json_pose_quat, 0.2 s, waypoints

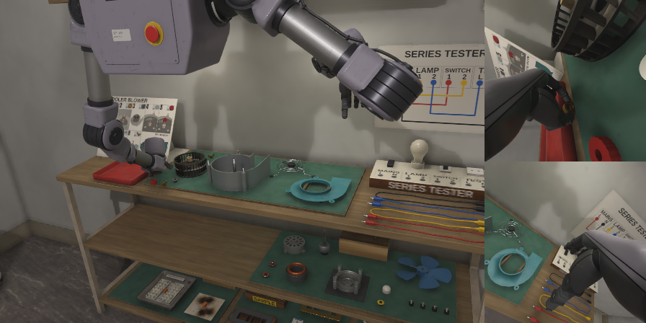R 380 -360 335, 0 0 -100, 100 0 0, 96, tips 15 -12 123, 26 105 124, 5 106 125, -16 106 122, -40 102 103. L 399 445 20, -3 57 -82, -98 -19 -10, 9, tips 14 -29 124, 22 -63 125, 5 -44 67, -11 -40 59, -27 -38 55. Base. Camera -780 -589 667, 82 42 -38, 43 -90 -8
{"right": {"position": [0.380, -0.360, 0.335], "rotation": [0.000, -0.707, -0.708, 0.001], "gripper": 0.096, "thumb": [0.015, -0.012, 0.123], "index": [0.026, 0.105, 0.124], "middle": [0.005, 0.106, 0.125], "ring": [-0.016, 0.106, 0.122], "little": [-0.040, 0.102, 0.103]}, "left": {"position": [0.399, 0.445, 0.020], "rotation": [0.225, -0.745, 0.596, 0.197], "gripper": 0.009, "thumb": [0.014, -0.029, 0.124], "index": [0.022, -0.063, 0.125], "middle": [0.005, -0.044, 0.067], "ring": [-0.011, -0.040, 0.059], "little": [-0.027, -0.038, 0.055]}, "base": [0.000, 0.000, 0.000]}

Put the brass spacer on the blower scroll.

{"left": {"position": [0.398, 0.444, 0.040], "rotation": [0.224, -0.746, 0.596, 0.196], "gripper": 0.000, "thumb": [0.016, -0.039, 0.121], "index": [0.021, -0.054, 0.122], "middle": [0.005, -0.044, 0.064], "ring": [-0.011, -0.041, 0.056], "little": [-0.027, -0.039, 0.053]}}
